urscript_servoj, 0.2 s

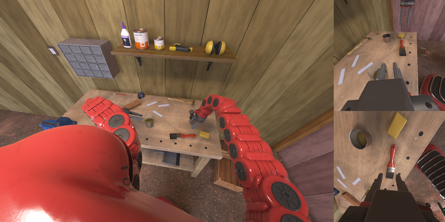R joints 3 31 -16 -2 16 -27 82, 655 125 1062, -5 28 -96, -82 -56 -12, 38. L joints 32 32 25 -9 37 -33 -139, 513 476 1080, 57 -63 -53, -75 -66 -3, 20. Torso joints 856. Camera 154 43 1722, 58 34 -74, 51 -86 0
servoj([0.0498, 0.5326, -0.2795, -0.0263, 0.2857, -0.4655, 1.4333]) # right
rq_move(134) # right
servoj([0.5597, 0.5654, 0.4373, -0.1639, 0.6529, -0.5700, -2.4281]) # left
rq_move(190) # left
set_torso([0.856])

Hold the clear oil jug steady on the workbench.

servoj([0.0631, 0.5317, -0.2875, -0.0316, 0.2924, -0.4539, 1.4453]) # right
servoj([0.5713, 0.5584, 0.4251, -0.1676, 0.6834, -0.5729, -2.4581]) # left
set_torso([0.857])
